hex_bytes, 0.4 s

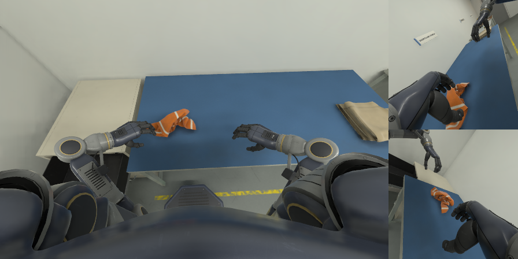R 200 500 223, -27 94 21, -75 -35 57, 62, tips 15 8 125, 21 85 125, 4 85 125, -13 86 121, -28 88 109. L -201 504 241, 32 92 25, -72 40 -57, 57, tips 15 -12 124, 21 -83 125, 4 -85 125, -13 -84 121, -27 -86 109. Base. Head -3 60. Camera 904, 0 87 50, 100 0 0

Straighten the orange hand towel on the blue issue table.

7FE8058038008008005A78008008008008008008008008008008008008008008003F181F90A95F8D499B80180279D80180983680080181C80080182B80080181E801800800800800800
